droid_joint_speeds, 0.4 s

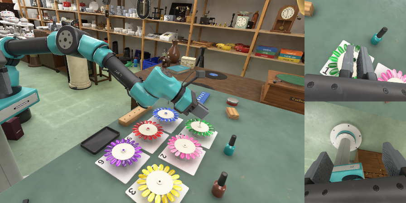R joints -12 15 118 -24 55 28, 503 -254 223, 0 0 -100, 0 -100 0, 94. L joints -11 76 47 -98 20 -93, 1000 41 100, 87 1 -50, 1 -100 0, 10. Camera 890 -495 401, -12 88 -47, 98 17 7

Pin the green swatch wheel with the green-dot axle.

[0.00, 0.00, 0.00, 0.00, 0.00, 0.00, 0.00, 0.00, 0.02, -0.02, 0.02, 0.00, -0.02, 1.00]
